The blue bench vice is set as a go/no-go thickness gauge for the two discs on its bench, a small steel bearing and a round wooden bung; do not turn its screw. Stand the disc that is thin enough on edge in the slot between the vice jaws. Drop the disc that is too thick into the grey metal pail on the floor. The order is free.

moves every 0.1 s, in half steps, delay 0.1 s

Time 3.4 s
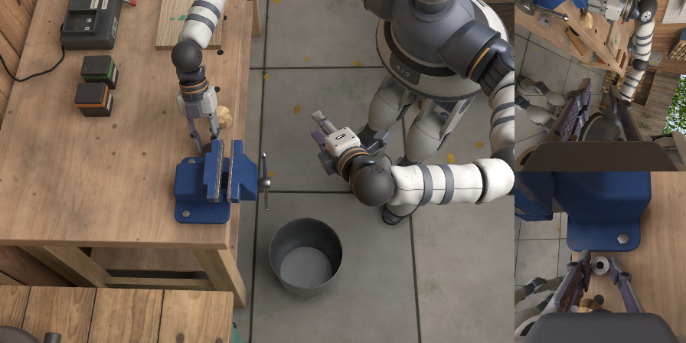C563 R443792416508586450401511504030e467739506 L510741395468549581474413542030e593729361

hold
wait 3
R502476512498496500500
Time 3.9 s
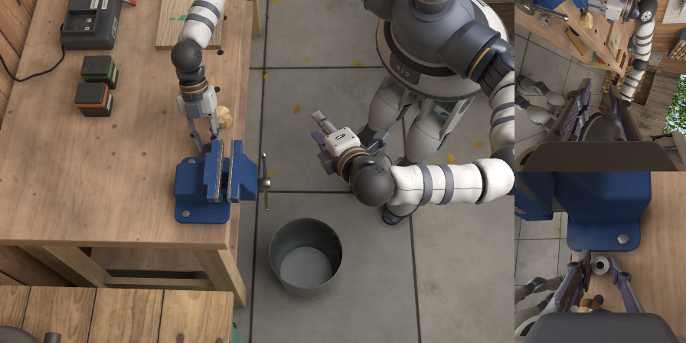C563 R443792416508586450401511504030e467739506 L510741395468549581474413542030e593729361

R508448526498492500500
R519426532498490500500
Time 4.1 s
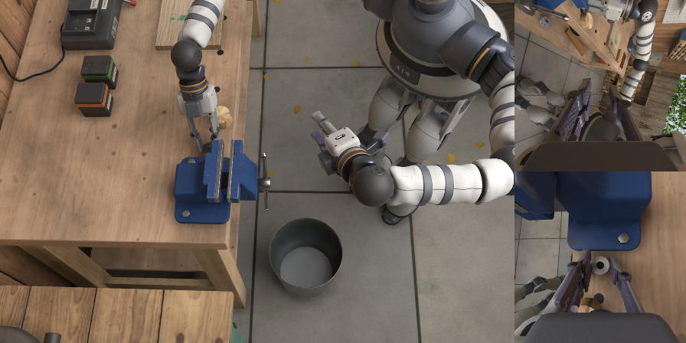C563 R443790417509586449401511503030e467738507 L510741395468549581474413542030e593729361

R532422528498488500500
R557424513498486500500
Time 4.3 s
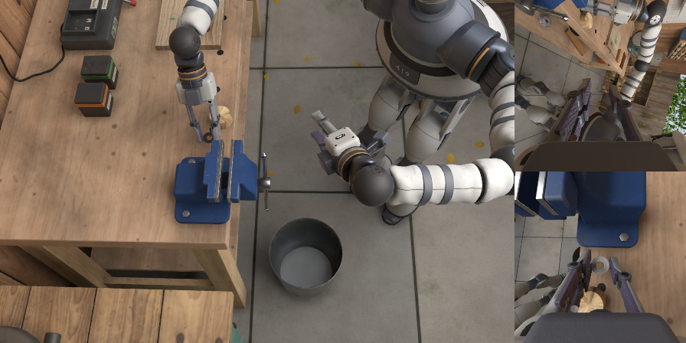C563 R445782420510585449401511499030e467735511 L510741395468549581474413542030e593729361

R579430499498484498500
R593434487498484498500e510474504 L495506495507502505500
